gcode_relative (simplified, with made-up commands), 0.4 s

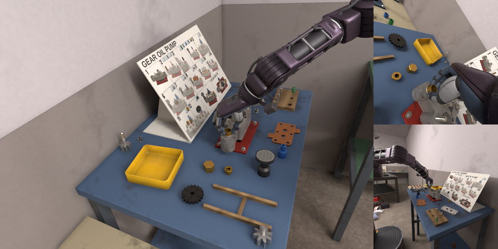R 553 -209 94, 6 -12 -99, 94 34 2, 14, tips 12 25 105, 19 52 105, 5 52 105, -9 35 50, -18 34 45. Base. Camera 373 333 518, 41 -71 -57, -90 -43 -10

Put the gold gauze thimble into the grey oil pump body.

G91 G1 X0.0 Y0.0 Z0.0 A0.0 B0.0 C0.0 S16.8
M100 (thumb) -1.2 -8.3 2.2
M100 (index) 0.4 6.4 1.4
M100 (middle) 0.3 4.8 1.0
